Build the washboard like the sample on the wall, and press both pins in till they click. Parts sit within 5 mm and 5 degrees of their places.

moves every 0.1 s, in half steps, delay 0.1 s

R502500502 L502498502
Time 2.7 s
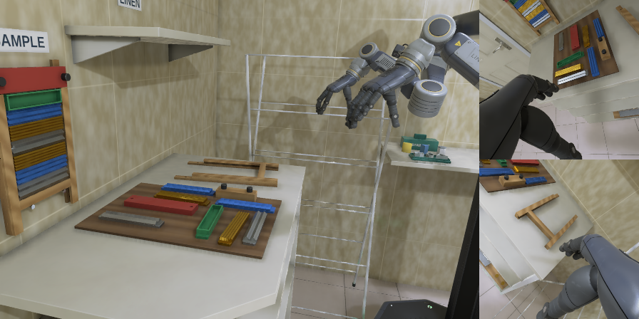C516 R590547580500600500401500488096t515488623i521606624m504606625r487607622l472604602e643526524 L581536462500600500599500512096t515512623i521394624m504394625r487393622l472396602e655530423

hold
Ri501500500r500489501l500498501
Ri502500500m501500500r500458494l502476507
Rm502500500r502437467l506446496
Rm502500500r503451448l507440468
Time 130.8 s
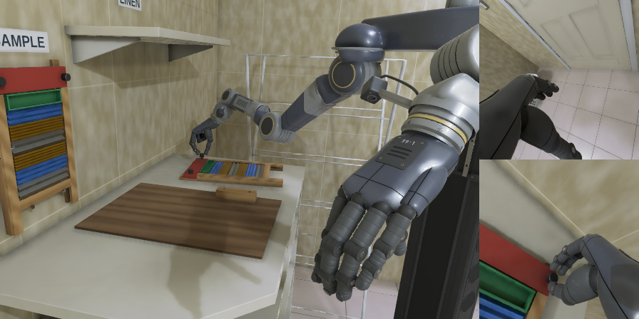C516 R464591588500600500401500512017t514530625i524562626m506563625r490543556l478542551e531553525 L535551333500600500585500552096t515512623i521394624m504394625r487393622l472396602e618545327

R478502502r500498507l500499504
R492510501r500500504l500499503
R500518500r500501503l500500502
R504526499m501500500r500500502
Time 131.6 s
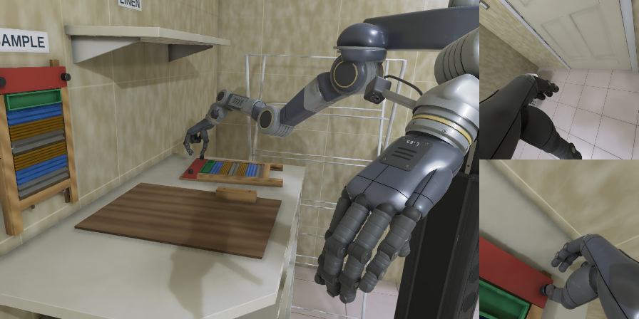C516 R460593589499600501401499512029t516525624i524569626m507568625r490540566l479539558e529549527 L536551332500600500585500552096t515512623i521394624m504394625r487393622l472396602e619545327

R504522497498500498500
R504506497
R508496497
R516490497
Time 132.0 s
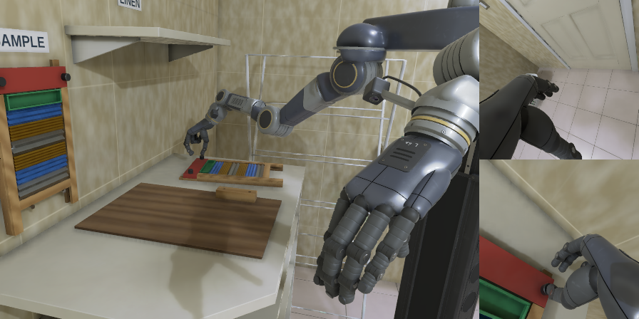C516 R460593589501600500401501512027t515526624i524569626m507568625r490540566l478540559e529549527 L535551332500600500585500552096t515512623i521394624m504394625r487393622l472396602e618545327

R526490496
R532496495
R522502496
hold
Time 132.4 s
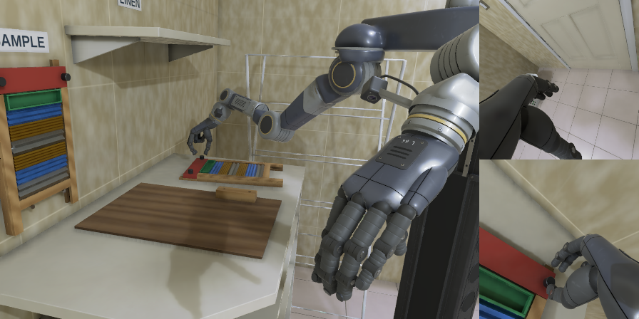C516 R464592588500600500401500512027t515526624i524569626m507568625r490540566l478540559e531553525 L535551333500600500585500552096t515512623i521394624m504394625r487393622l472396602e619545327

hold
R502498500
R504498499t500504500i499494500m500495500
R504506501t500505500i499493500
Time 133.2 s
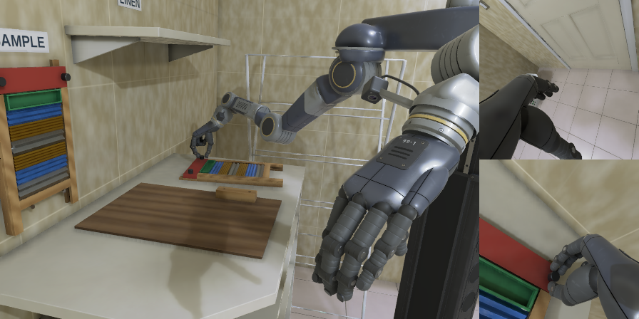C516 R465595589500600500401500512015t515531624i524560625m507561626r490540566l478540559e532554525 L535551333500600500585500552096t515512623i521394624m504394625r487393622l472396602e619545327

Rt500499500i500501500m500497500
Rt501507498i499495498m499497498r500500499
Rt501513496i499491498m499495497r500500497l501500498
R504496499t502517494i498490497m499493496
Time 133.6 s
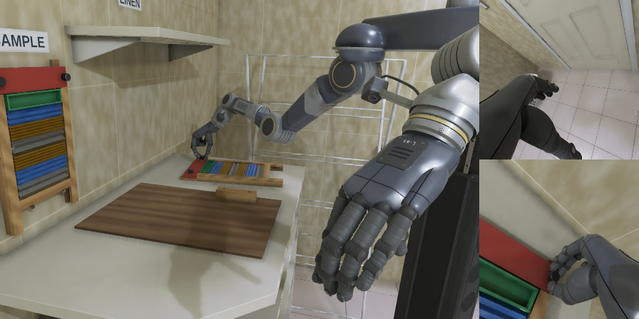C516 R465596589500600500401500512012t515532625i524559626m507558626r490540566l478540559e532554525 L535551333500600500585500552096t515512623i521394624m504394625r487393622l472396602e619545327

R504490499t501512497i499493498m500495498r500500497l501501497
Rr500500497
Rt502513496i499492497m500494497r500500497l500500498
Rt502515495i498491497r500500497l500500498
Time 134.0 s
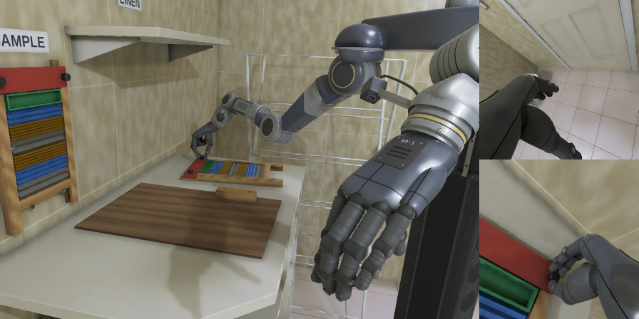C516 R465596589500600500401500512010t515533624i524558626m506557625r490540562l479540556e532554525 L535551333500600500585500552096t515512623i521394624m504394625r487393622l472396602e619545327

Rt502517494i498490496m499492496l500500498
Rt501512496i498493497m500494497
R502496500t500504499i499498499m500498499r500500501l500500501
R502500500t500499500i500501500m500501500
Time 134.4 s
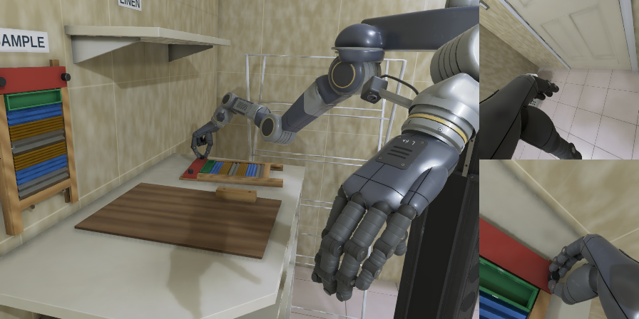C516 R465595589500600500401500512010t515533624i524558625m506557625r490540559l479540554e532554525 L535551333500600500585500552096t515512623i521394624m504394625r487393622l472396602e619545327

Rt500498500i500502500m500503500
R502494498t500497500i500503500m500504500
R502476498t500496500i500504500m500504500
R506454499t500489500i500512500m500512500r500500502l500500502
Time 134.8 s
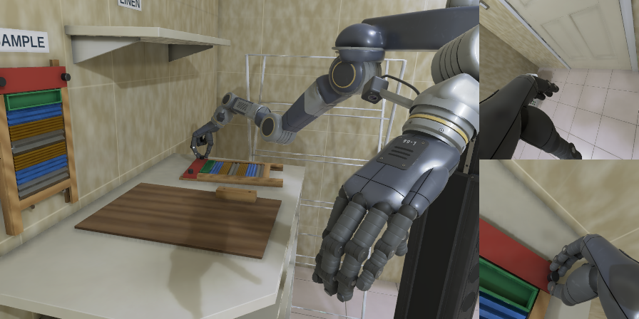C516 R465595589500600500401500512014t515531624i524560626m506559625r490540560l478540555e532554525 L535551333500600500585500552096t515512623i521394624m504394625r487393622l472396602e619545327

R522434496t500482500i500519500m500519500
R540424495t500477500i500523500m500524500r500500502
R565436491t500475500i500525500m500525500r500500502l500500502
R589452489t501476498i499524499m500526500r500500502
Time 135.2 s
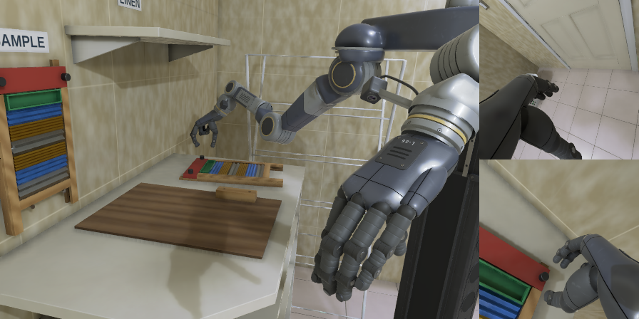C516 R469582588500600500401499512053t515512625i524581626m506580626r490540562l478540557e532554525 L535551333500600500585500552096t515512623i521394624m504394625r487393622l472396602e619545327

R597464488i499516498r500500502
R593470488498498498500r500500502l501499502
R573480490
R552488493
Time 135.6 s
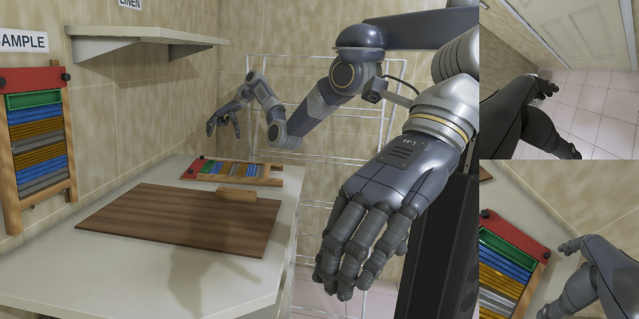C516 R488573586500600500401500512096t516489623i523603625m506606626r490540565l478540559e538559524 L535551333500600500585500552096t515512623i521394624m504394625r487393622l472396602e618545327

R528494497
hold
R502498500
hold
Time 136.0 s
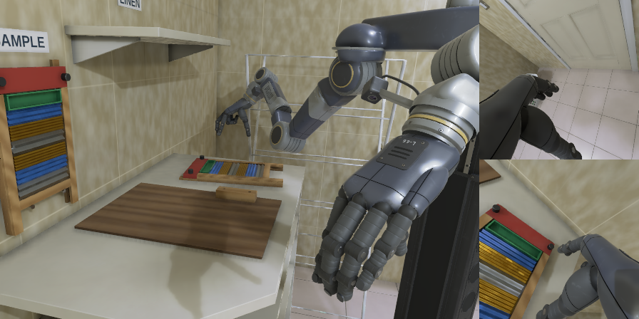C516 R495571585500600500401500512096t516488623i523601626m506606626r490540566l479539560e539561524 L535551333500600500585500552096t515512623i521394624m504394625r487393622l472396602e618545327

hold
hold
hold
hold
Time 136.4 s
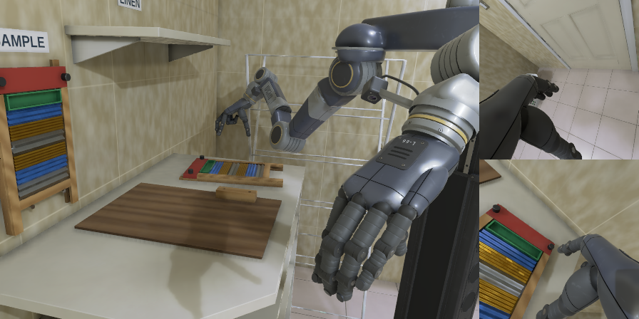C516 R495571585500600500401500512096t516488623i523601626m506606626r490540566l479539560e539561524 L535551333500600500585500552096t515512623i521394624m504394625r487393622l472396602e618545327

hold
hold
hold
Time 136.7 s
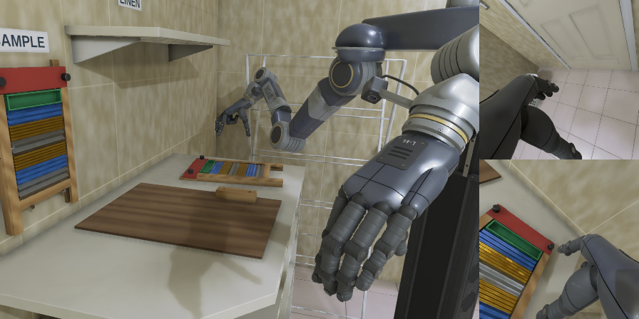C516 R495572585500600500401500512096t516488623i523601626m506606626r490540566l479539560e539561524 L535551333500600500585500552096t515512623i521394624m504394625r487393622l472396602e618545327

hold
hold
hold
hold
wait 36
done
